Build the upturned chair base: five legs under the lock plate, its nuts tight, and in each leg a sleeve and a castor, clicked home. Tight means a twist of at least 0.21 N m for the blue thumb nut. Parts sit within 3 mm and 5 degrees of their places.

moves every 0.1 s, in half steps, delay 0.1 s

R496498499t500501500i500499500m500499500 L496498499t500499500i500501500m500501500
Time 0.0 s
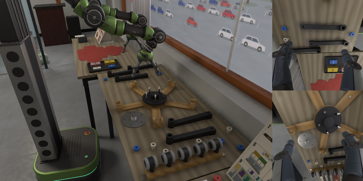C530 R511626522500600500598500517126t500425646i512574647m488574647e448540511 L492626631500600500401500483126t500575645i512426647m488426647e429540620

R493502493500494500500t500509500i500491500m500491500 L495498503500510498500t500491500i500509500m500509500
R491508480500482500500t500512500i500488500m500488500 L495500507498528498500t500488500i500512500m500512500
R482520457500464500500t500511500i500489500m500489500 L492502515499554496500t500489500i500511500m500511500
R473532433502442500500t500510499i500490499m500490499 L489502523499582492500t500489500i500511500m500511500
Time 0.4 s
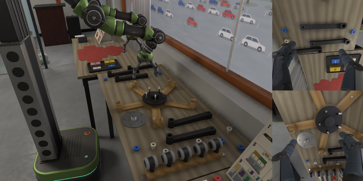C530 R511627520500600500597500524112t500435646i512564647m488564647e448540511 L492626632501600499400501493112t500565646i512436647m488436647e429540620

R459542411502424500500t500511500i500489500m500489500 L480496529501600490500t500489500i500511500m500511500
R445542393502408500500t500511500i500489500m500489500 L472486528503606490500t500489500i500511500m500511500
R430536383500402500500t500512500i500488500m500488500 L462472525505602495500t500489500i500511500m500511500
R419528377498402500500t500511500i500489500m500489500 L452460521505594497500t500489500i500511500m500511500
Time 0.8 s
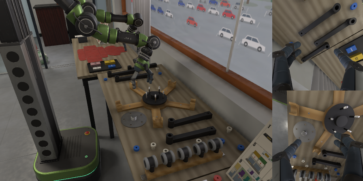C530 R504634505499600502576499564087t500447646i512551647m488551647e439548507 L489626637506600498413506548087t500553646i512449647m488449647e419548617

R413520378498406498500t500511500i500489500m500489500 L443448518504588499500t500489500i500511500m500511500
R411514378498406498500t500511500i500488500m500488500 L435438517506584499500t500489500i500511500m500511500
R412510386498412498500t500512500i500488500m500488500 L429428516506584501500t500489500i500512500m500512500
R419508393496418497500t500512500i500488500m500488500 L421418515508584501500i500507500m500507500
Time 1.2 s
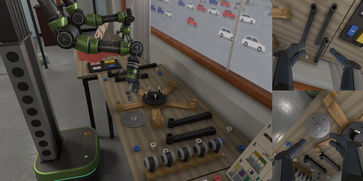C530 R490638484499600502530499596060t500461646i512538647m488538647e414561500 L480616640506600497449505586061t500540646i512461647m488461647e402559614

R432506413496434497500t500505499i500496499m500496499 L415410514506588503500t500489498i500508499m500508499
R451504436496450497500t500517495i500486497m500486497 L409404515505592505500t500496500i500504500m500504500
R469502461498468498500t500503499i500497499m500497499 L409402515505590505500t500490498i500508499m500508499
Rt500515496i500488498m500488498 L413408513505584505500t500479494i500517496m500517496
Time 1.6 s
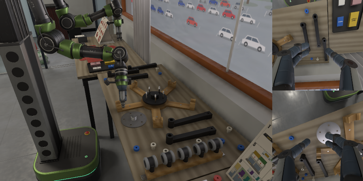C530 R479639469499600500492500600034t500475644i512526645m488526645e395566498 L465601642503600498500502600043t500530645i512470647m488470647e383565612

Rt500498502i500501501m500501501 L428422512503570505500t500501500i500501500m500501500
Rt500496502i500502501m500502501 L446442508501554504500i500496501m500496501
L467464505502534502500
Ri500503501m500503501 L482482501
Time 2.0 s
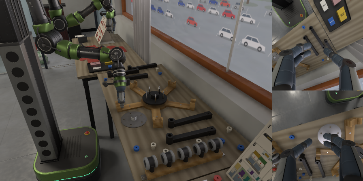C530 R478639468500600500487500599032t500475645i512524646m488524646e393566499 L453588644500600500539500592036t500527645i512474646m488474646e370566610

L492494499500506500500
L496498499
hold
hold
hold
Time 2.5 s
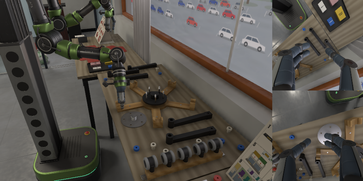C530 R479639468500600500488500599036t500473645i512526647m488526647e393566499 L452587644500600500543500590041t500530645i512472647m488471647e368567610

hold
R496498499
L496500499
hold
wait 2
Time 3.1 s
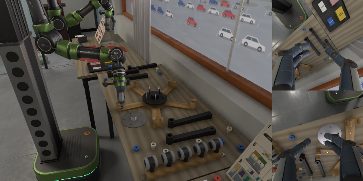C530 R478639468500600500488500599036t500473645i512526647m488526647e392566499 L452587644500600500543500590041t500530645i512471647m488471647e368567610

L498498500
B505496501
B513490503
B522484506
B529479508
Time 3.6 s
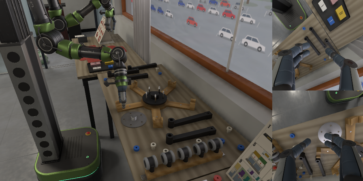C530 R482638467500600500487500599036t500473645i512526647m488526647e395566497 L454586643501600500543500590041t500530645i512471647m488471647e370567608

B536473509
B543469511
B548466513
B551463513
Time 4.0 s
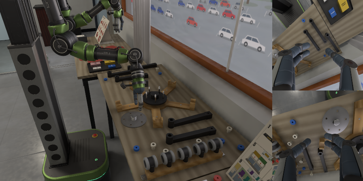C530 R504639461500600500484500599036t500473645i512526647m488526647e414566490 L471587637500600500540500592041t500530645i512471647m488471647e386567601

B552461513
B553461514
B553462514
B551463514
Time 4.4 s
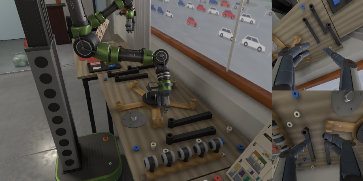C530 R534639455500600500480500598036t500473645i512526647m488526647e442566480 L494587629500600500536500593041t500530645i512471647m488471647e409567589

B548465513
B544468511
B538472509
B530477508
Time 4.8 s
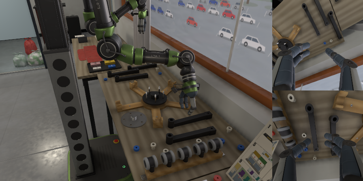C530 R561639451500600500476500597036t500473645i512526647m488526647e469566472 L514587623500600500533500595041t500530645i512471647m488471647e432567580

B523483507
B515489504
B507495502
hold
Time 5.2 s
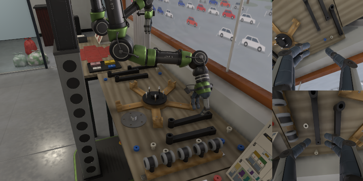C530 R572639449500600500474500597036t500473645i512526647m488526647e482566469 L523587620500600500531500595041t500530645i512471647m488471647e443567575

hold
hold
hold
hold
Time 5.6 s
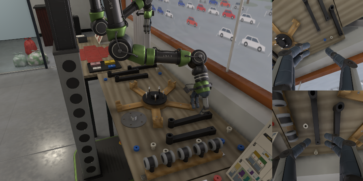C530 R571639450500600500474500597036t500473645i512526647m488526647e482566469 L521587621500600500531500595041t500530645i512471647m488471647e443567575

hold
hold
hold
hold
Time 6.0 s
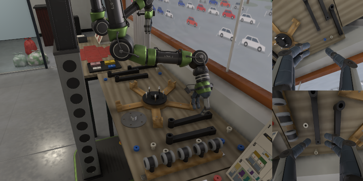C530 R572639449500600500474500597036t500473645i512526647m488526647e483566469 L523587621500600500531500595041t500530645i512471647m488471647e444567576

R498500500 L496502499
R500512500e502512500 L498512500e502512500
R500528500e502530500 L500528500e502530500
R498546500e502546500 L500546500e502546500
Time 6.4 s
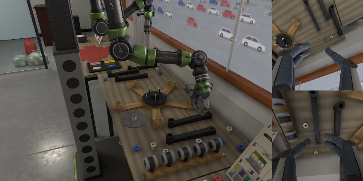C530 R572640449500600500474500597036t500473645i512526647m488526647e483566469 L522588621500600500531500595041t500530645i512471647m488471647e443567575

R498560500e502552500 L500560500e498552500
R498562500e504552501 L498562500e496552499
R498556500e502550500 L496556499e498552500
R498552500e502550500 L496552499e500552500
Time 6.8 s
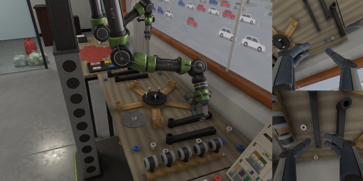C530 R572651449500600500474500597036t500473645i512526647m488526647e483575469 L522598621500600500531500595041t500530645i512471647m488471647e443575575

R498548500e500552500 L498548500e502552500
R498546500e500552500 L498546500e504552501
R498536500e498552500 L498538500e508552503
R498522500e498536500 Le506536503
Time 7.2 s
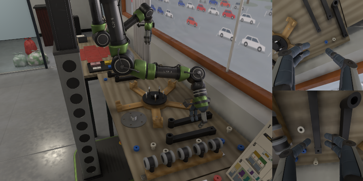C530 R572659449500600500474500597036t500473645i512526647m488526647e483584469 L522607621500600500531500595041t500530645i512471647m488471647e443584575

hold
hold
L498500500
hold
hold
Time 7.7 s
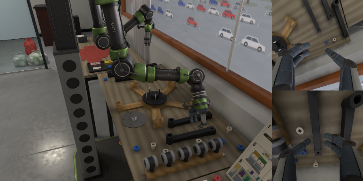C530 R572661449500600500474500597036t500473645i512526647m488526647e483588469 L522609621500600500531500595041t500530645i512471647m488471647e444589576

R496516497
R493534495
R489556492
R491568495
R492564497
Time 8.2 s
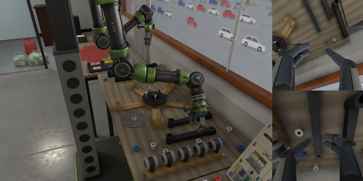C530 R571666449500600500474500597036t500473645i512526647m488526647e483588468 L522609621500600500531500595041t500530645i512471647m488471647e444589576

R496550499
R498530500
hold
hold
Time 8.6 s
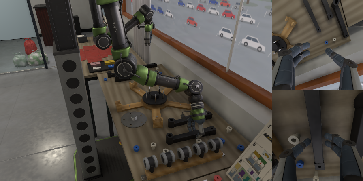C530 R571676448500600500474500597036t500473645i512526647m488526647e486588468 L522609621500600500531500595041t500530645i512471647m488471647e444589576

hold
Rt500504500i500496500m500496500
Rt500505500i500495500m500495500
Ri500495500m500495500
Rt500505500i500495500m500495500
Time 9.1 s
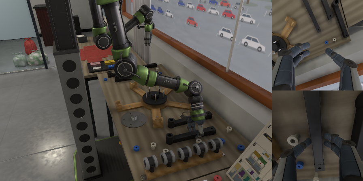C530 R571676448500600500474500597031t500476645i512524647m488524647e486588468 L522609621500600500531500595041t500530645i512471647m488471647e444589576

Rt500499500i500495500m500495500
Ri500498500m500498500
Rt500514495i500490497m500490497
Rt500529487i500481492m500481492
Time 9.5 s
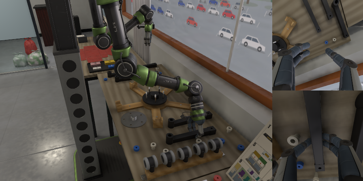C530 R571676448500600500474500597027t500476646i512520647m488520647e486588468 L522609621500600500531500595041t500530645i512471647m488471647e444589576

R498496500t500537479i500473487m500473487
R498488500t500534480
R498474500t500533482i500472487m500472487
R498456500i500471486
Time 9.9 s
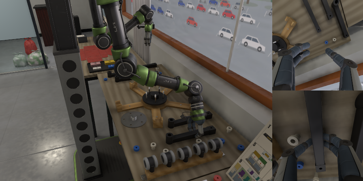C530 R571676448500600500474500597021t500481644i512519646m488519646e486588468 L522609621500600500531500595041t500530645i512471647m488471647e444589576

R498444500m500471486
R500444500
R500454500
R498472500
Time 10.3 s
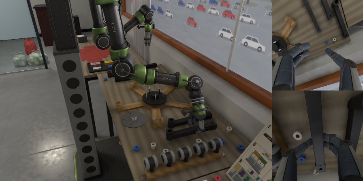C530 R571668448500600500474500597021t500481644i512519646m488519646e483588468 L522609621500600500531500595041t500530645i512471647m488471647e444589576

hold
hold
hold
R486490512500490500500
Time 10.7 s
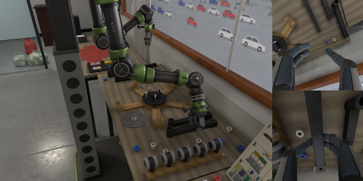C530 R571665448500600500474500597021t500481644i512519646m488519646e482588468 L522609621500600500531500595041t500530645i512471647m488471647e444589576

R472482526500478502500
R450472549500460502500
R434462565500446502500
R420456577500434502500
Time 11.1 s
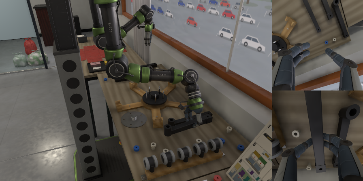C530 R565662454499600500460500592021t500481644i512519646m488519646e476589469 L522609621500600500531500595041t500530645i512471647m488471647e444589576

R415452581501430504500
R415452582501430504500
R417452583501430504500
R415454582503428505500
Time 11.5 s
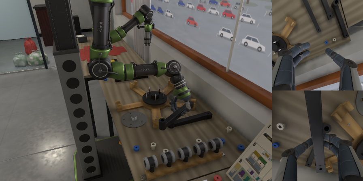C530 R551654468497600499426499568021t500481644i512519646m488519646e457587466 L522609621500600500531500595041t500530645i512471647m488471647e444589576

R415456582503428505500
R415462582503430505500
R417468583503430505500t500532484
R424482574505438505500
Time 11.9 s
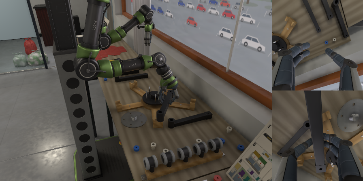C530 R536647482496600498405496531021t500481644i512519646m488519646e443583458 L522609621500600500531500595041t500530645i512471647m488471647e444589576

R436498561505448505500
R458520540503466505500
R476532523502482502500
R491528509
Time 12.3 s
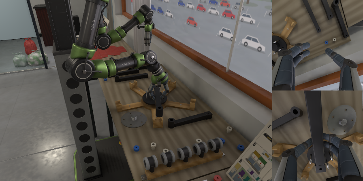C530 R527647492494600498400494503021t500481644i512519646m488519646e440580448 L522609621500600500531500595041t500530645i512471647m488471647e444589576

hold
R498504500
hold
hold
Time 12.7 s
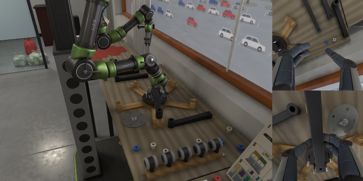C530 R526650492494600498400494501021t500481644i512519646m488519646e440580448 L522609621500600500531500595041t500530645i512471647m488471647e444589576

hold
R500502500500500498500
R500504500
R500510502
R500516502500500498500
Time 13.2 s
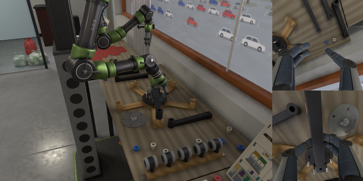C530 R526651492494600499400494501021t500481644i512519646m488519646e440580448 L522609621500600500531500595041t500530645i512471647m488471647e444589576

R500520500
R498522500
hold
R498506500
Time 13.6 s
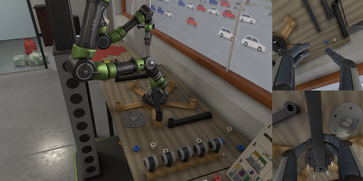C530 R526655493495600499400495501021t500481644i512519646m488519646e440580448 L522609621500600500531500595041t500530645i512471647m488471647e444589576

hold
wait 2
R498500500498500500500t500531484i500470485m500471485
R498504500496500499500
R500516500
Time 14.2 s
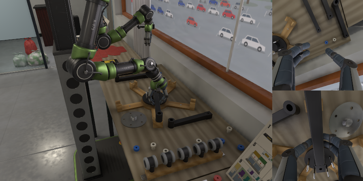C530 R526655493495600499400495501021t500481644i512519646m488519646e441580448 L522609621500600500531500595041t500530645i512471647m488471647e444589576

R500528500
R500536500
R498538500
R498540500
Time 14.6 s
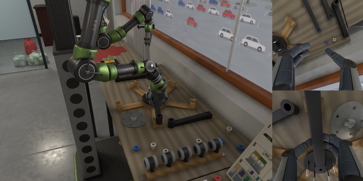C530 R526660493495600497400495501021t500481644i512519646m488519646e442581448 L522609621500600500531500595041t500530645i512471647m488471647e444589576

R498536500
R498526500
hold
hold
